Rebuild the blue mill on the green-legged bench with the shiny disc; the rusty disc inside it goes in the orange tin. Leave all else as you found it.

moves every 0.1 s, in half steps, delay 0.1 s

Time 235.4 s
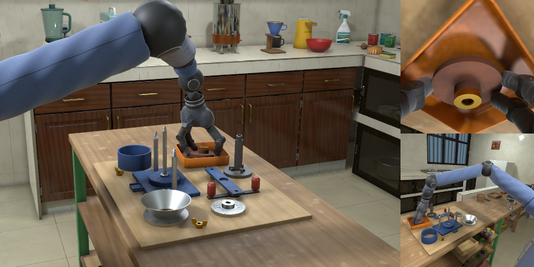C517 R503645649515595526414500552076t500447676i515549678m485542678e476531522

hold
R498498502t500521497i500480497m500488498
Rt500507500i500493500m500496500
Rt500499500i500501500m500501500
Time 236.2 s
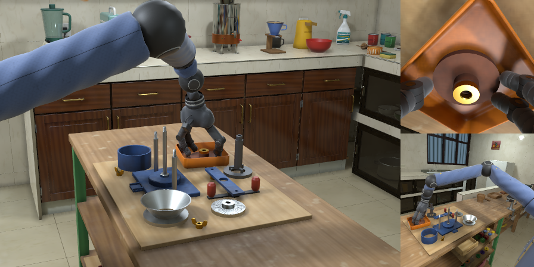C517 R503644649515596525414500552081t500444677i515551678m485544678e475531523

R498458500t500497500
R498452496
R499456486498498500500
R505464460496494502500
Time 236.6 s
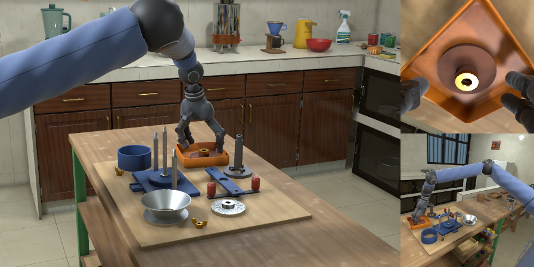C517 R504636648516596525414500552095t500440677i515558678m485557678e474526520

R508474436494492502500e501478456
R512480417492490501500e502476446
R513480407490490503500e502480442
R513482405490490503500e502484440
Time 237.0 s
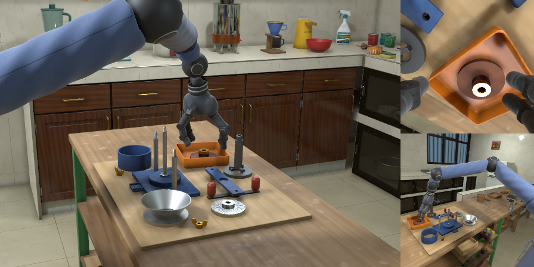C517 R506631635513597522412502547096t500440677i515559678m485558678e474521511

R513484405490490503500e500484442
R513486403488490503500e500484442
R513486403490488503500e498486442
R513488403490488505500e496488444
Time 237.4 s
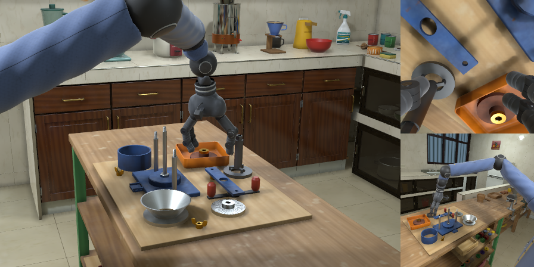C517 R509628611510598515408503538096t500440677i515559678m485558678e474516492

R513486403490490505500e496488446
R513486403490490503500e494488447
R515488403490488503500e492488449
R513490403490488505500
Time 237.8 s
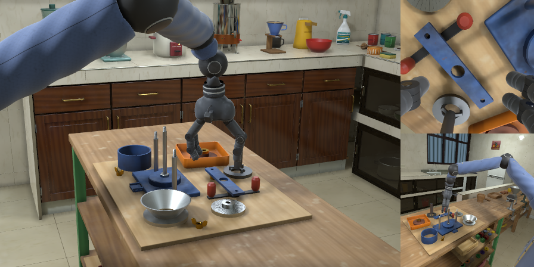C517 R513626591506599510405503531096t500440677i515559678m485558678e472513481

R513488405490490505500
R513488407490490503500
R512488413490490503500e489488463
R509490426492492503500e490488473
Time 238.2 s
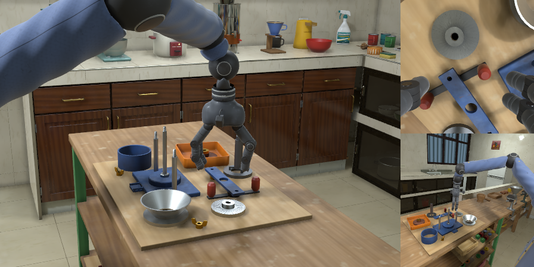C517 R517624567502600503402501521096t500440677i515559678m485558678e469510465

R505492450494494504500
R502494474
hold
R498498500
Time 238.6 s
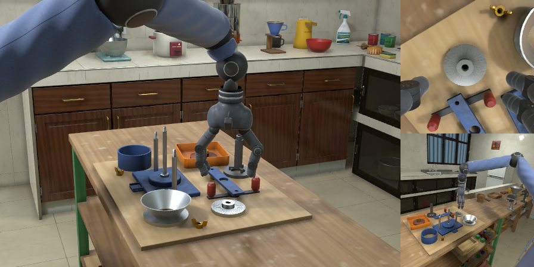C517 R518623557500600500402500518096t500440677i515559678m485558678e468509462

hold
hold
hold
R496510502t500510500i500492500m500492500
R496522504t500513500i500488500m500488500
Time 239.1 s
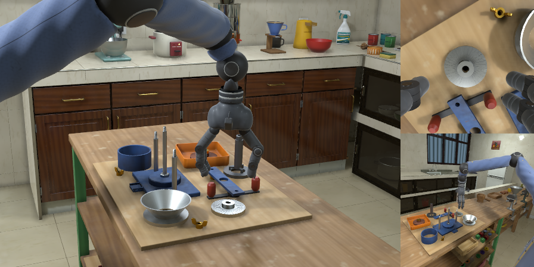C517 R518623557500600500402500518095t500440677i515558678m485558678e468509462

R498532504498498498500t500512500i500488500m500488500
R498538502t500511500i500488500m500488500
R496544502500500500500t500511500i500488500m500488500
R498544500t500511500i500488500m500488500
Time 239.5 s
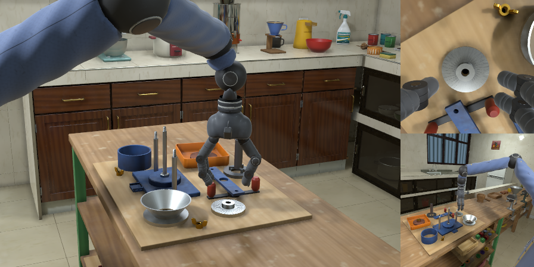C517 R518632557500600499401500517066t500455677i515544678m485544678e471514463

R498540500t500512500i500488500m500488500
R498534500t500512500i500488500m500488500
R496526502t500504499i500497499m500497499e518538495
R496518502t500512497i500490498m500490498e519540493
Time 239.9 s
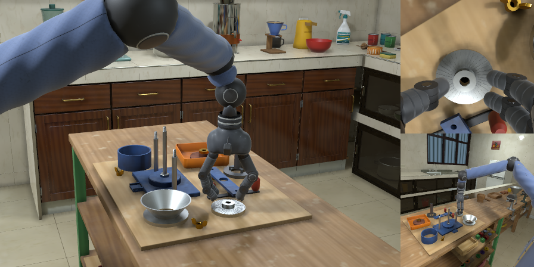C517 R518640557500600499401500517041t500468677i515532678m485531678e473518463

R498508500t500502500i500498500m500498500e510524497
Rt500511497i500491498m500491498
Rt500505499i500496499m500497499
Rt500503500i500498500m500498500
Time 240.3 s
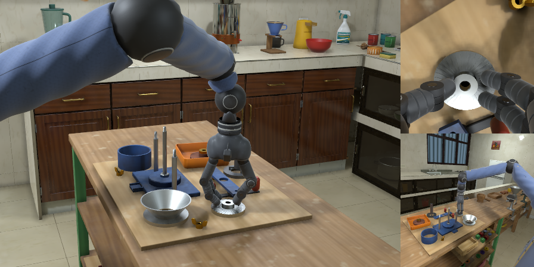C517 R518643557500600499401500517025t500476675i515524677m485523677e475522462

Rt500499502i500500502m500500502
Rt500500502i500499502m500499502
Rt500501502i500497501m500497501
Rt500502501i500495500m500495500
Rt500503501i500495500m500495500
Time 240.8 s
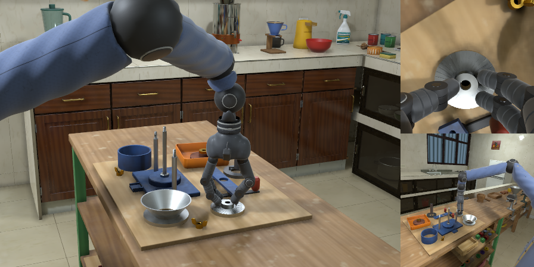C517 R518642557500600499401500517019t500479676i515521678m485521678e475522462

Rt500504500i500495500m500495500
Rt500504500i500495500m500495500
Rt500505500i500495500m500495500
Ri500495500m500494500
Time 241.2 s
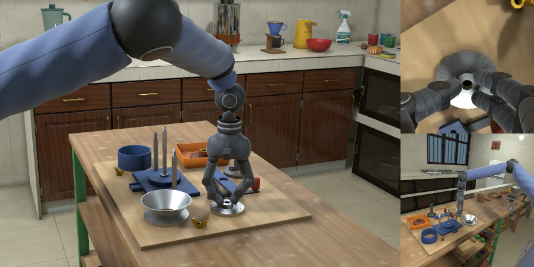C517 R518642557500600499401500517012t500482677i515516679m485516679e475522462

Rt500505500i500494500m500499500
Rt500505500i500499499m500499499
Rt500503499i500495498m500494498
Rt500511495i500489495m500488496
Rt500518491i500482493m500482493
Rt500520490i500481492m500480492
hold
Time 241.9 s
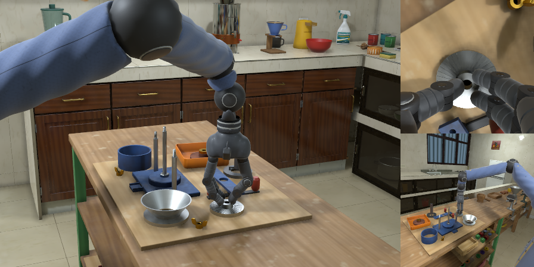C517 R518642557500600499401500517008t500485677i515515679m485515679e475522462

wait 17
R498496500
R496482500
R494456504
R489428509
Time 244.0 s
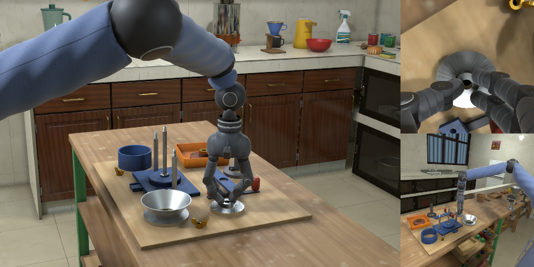C517 R518638557500600499401500517008t500485677i515515679m485515679e474520462

R479408519
R466402528e479454519
R457406539e476450526
R449414545e480458529
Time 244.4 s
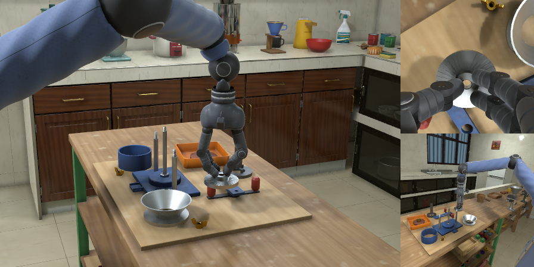C517 R513621562500600499401500517008t500485677i515515679m485515679e470513463

R442424550e471448536
R440430554e463436544
R436434556e469448542
R432440557e479466539
